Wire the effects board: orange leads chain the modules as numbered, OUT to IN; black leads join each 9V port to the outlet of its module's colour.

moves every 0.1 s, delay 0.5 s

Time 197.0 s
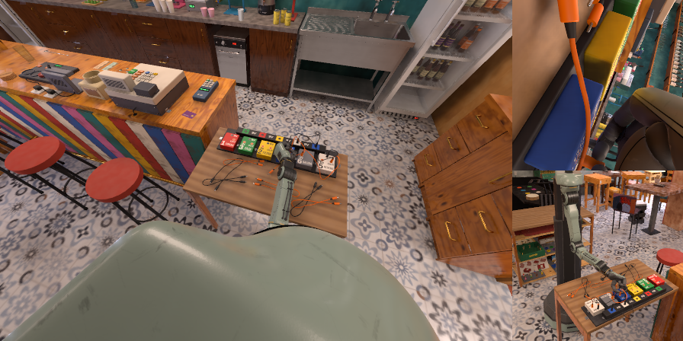C556 R552684412565533568428498570000t519540628i525563632m508554576r487551568e518659270 E538557

hold
R500513499
R501514499
hold
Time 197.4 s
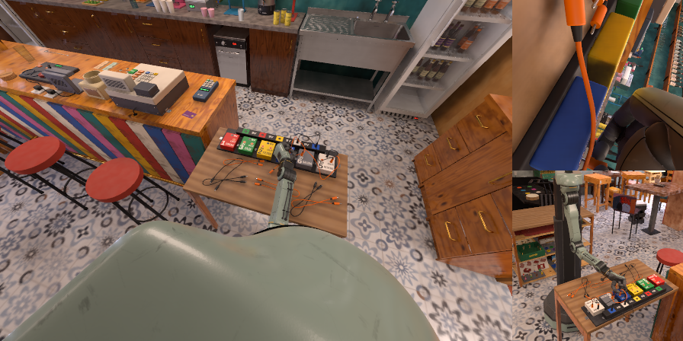C556 R552685412565533568428498570000t517540628i525563632m508554576r487551568e518659270 E538557

R500514498
R499514498
R499515498
hold
R499514498
hold
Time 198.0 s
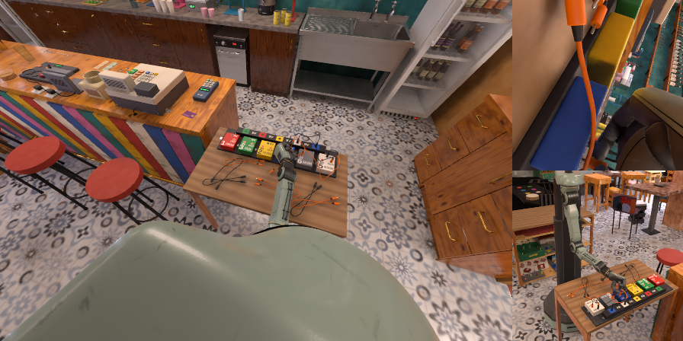C556 R552685412565533568428498570000t517540628i525563632m508554576r487551568e518659270 E538557

hold
R499508499t504513494i503486490
R499506499t500499500i500499500
R499503499i500501500
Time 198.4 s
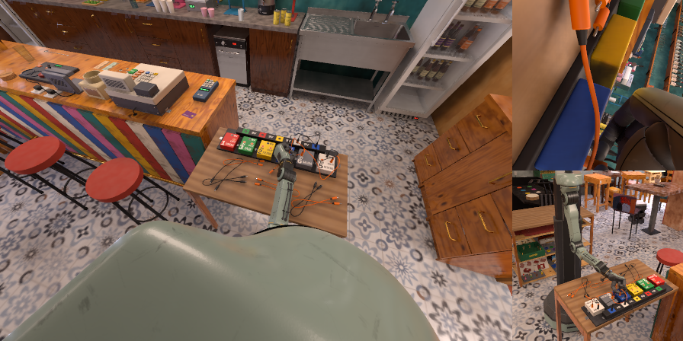C556 R552686412565533568428498570000t517540628i525563632m508554576r487551568e518659270 E538557

R499501499t500499500
R500498500t500499500i500501500
Rt500499500i500501500
Rt500495500i499505500m500500501r500500501
Rt503493500i499511498m500499506r500498506
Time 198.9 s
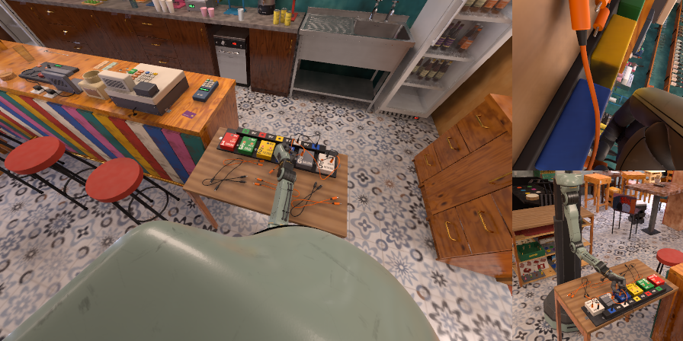C556 R551686411565534568428498570000t517540628i525563633m508554576r487551568e518659269 E538557

Rt504491501i498514498m500498509r500497508
Rt504495501m500499509r500498508
Rt503499501m500500507r500499506
Rt502502500i500501500
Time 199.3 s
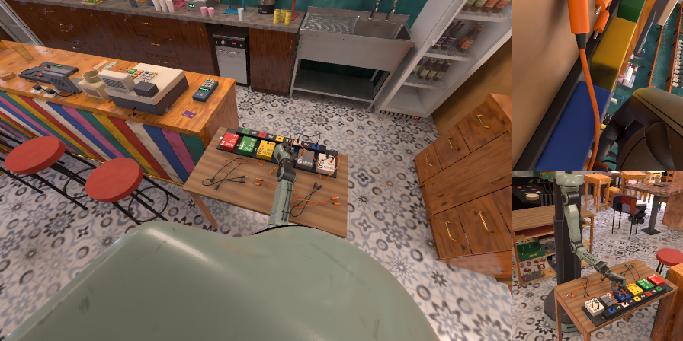C557 R551686411565534568428499570002t517538628i525565633m508554576r487551568e517659268 E538557

Ri500498500m500501503r500500503
R499498499t500504500i500497500
R496495497t500505500
R493490494498500501500
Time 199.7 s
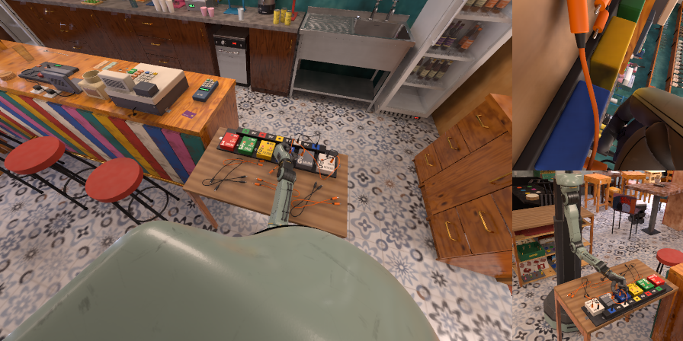C557 R551686411565534568428499570017t520529629i523578631m508552585r487548575e517659268 E538557

R491483492496500504500t501504498i501494497m500500499r500500498
R492474492493501507500t500499500i500499500m499500500r500500499
R493468494490502510500t500499500
R493470495487500513500t500500501r500500501
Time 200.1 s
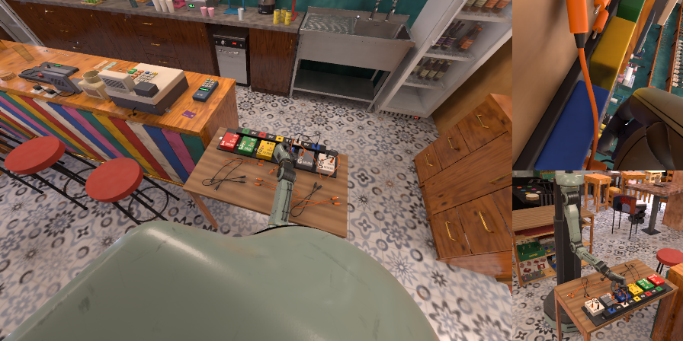C557 R551685411565534568428498570015t522531629i523578631m508553589r487548580e517659268 E538557

R493478495484497515500
R493486495482494516500i500501500
R492497494481491517500
R491506494479488517500
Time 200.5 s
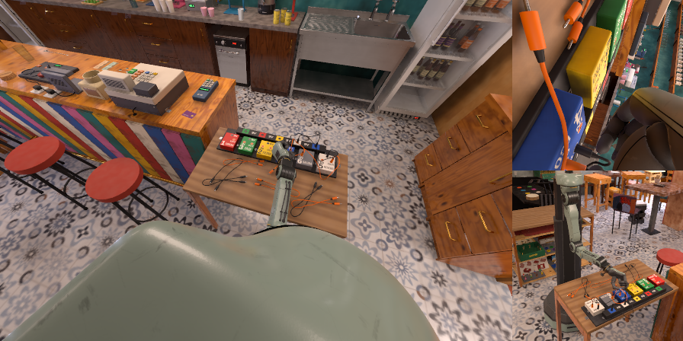C556 R547678407563542565429499570008t523536628i524574629m508553589r487548579e517660267 E538557

R491510495478486517500
R491511495478486516500
R490511495477487514500
R490510496478487512500
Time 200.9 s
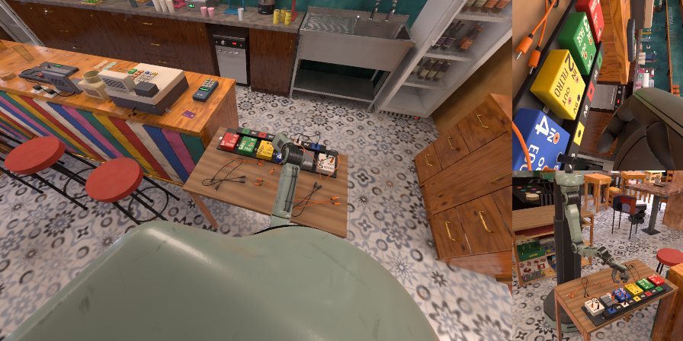C557 R544669404549568555426500567009t522536629i524576631m507553590r487548580e520656277 E538557

R491509497480488510500
R492509497481490508500
R492508497483491507500
R493507498486492505500
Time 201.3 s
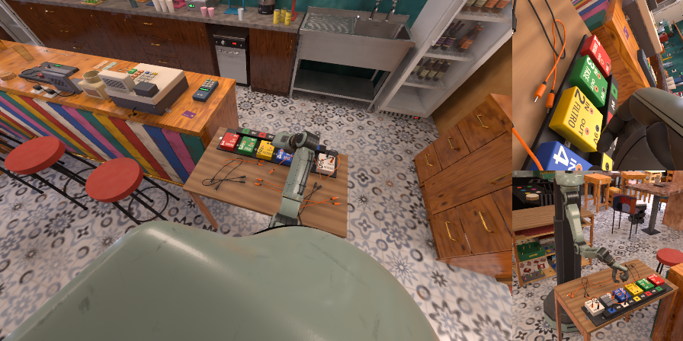C557 R538674401522591536415500552009t522536629i524576631m507553590r487548580e528649291 E538557

R494506498488493504500
R494506498488494504500
R495505498489495503500
R496504499491495502500
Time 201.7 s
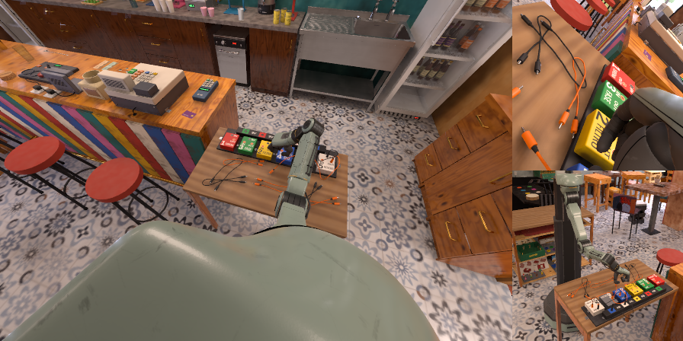C557 R533679398503600508407500536009t522536629i524576631m507553590r487548580e534637307 E538557

R497503499494496501500
hold
hold
R500501499501501500500
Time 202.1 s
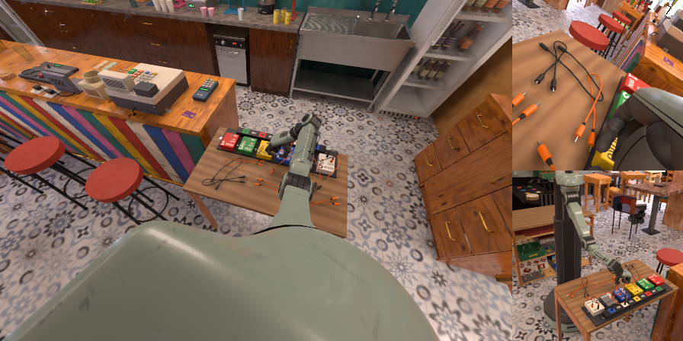C557 R530682396497599487403500525009t522536629i524576631m507553590r487548580e536624319 E538557

R499504497501503500500
R498507493502506500500
R498509490504508499500
R497511487505510498500
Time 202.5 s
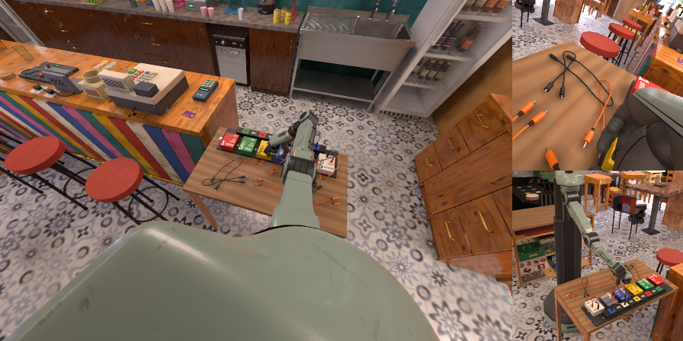C557 R529684395496597477402500520009t522536629i524576631m507553590r487548580e537615326 E538557

R497511487505511499500
R497514485505512498500
R496518483506514497500
R496518484505512498500
